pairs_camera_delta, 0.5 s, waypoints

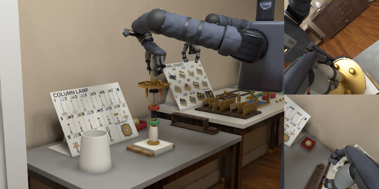R 250 -177 1866, 0 98 19, -77 -12 63, 44, tips 15 18 125, 24 77 126, 7 77 126, -10 40 66, -22 39 59. L 53 -99 1609, 0 98 19, -72 -13 69, 23, tips 15 -28 124, 24 -66 125, 6 -65 125, -10 -42 56, -22 -42 51. Base. Camera 560, 0 -98 -19

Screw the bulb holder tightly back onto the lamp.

R: position x=+0 y=+0 z=+0 grip=-1 thumb thumb_x=+0 thumb_y=+0 thumb_z=+0 ring ring_x=+0 ring_y=+0 ring_z=+0 little little_x=+0 little_y=+0 little_z=+0 | L: position x=+0 y=+0 z=-1 rotation rx=+0.0 ry=-15.6 rz=-2.9 grip=+11 thumb thumb_x=+0 thumb_y=+6 thumb_z=+0 index index_x=+0 index_y=-5 index_z=+0 middle middle_x=+0 middle_y=-6 middle_z=+0 ring ring_x=+0 ring_y=+0 ring_z=+1 little little_x=+1 little_y=+1 little_z=+1 | base forward=+0 left=+0 turn_left=+0.0
